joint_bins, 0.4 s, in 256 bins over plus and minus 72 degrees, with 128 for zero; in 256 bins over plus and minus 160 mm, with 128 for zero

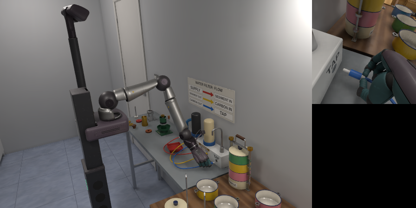R joints 8 81 -23 85 61 -15 32, 542 -315 843, 36 -3 -93, -9 -100 0, 0, tips 18 37 106, 19 54 108, 7 45 62, -11 42 56, -22 42 51. Torso joints 873. Base. Camera -213 -1380 1701, 37 87 -32, 91 -41 -9

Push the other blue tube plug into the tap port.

132 127 131 128 118 125 131 0 128 129 127 129 126 127 128 128 128 128 128 128 128 128 128 128 128 128 128
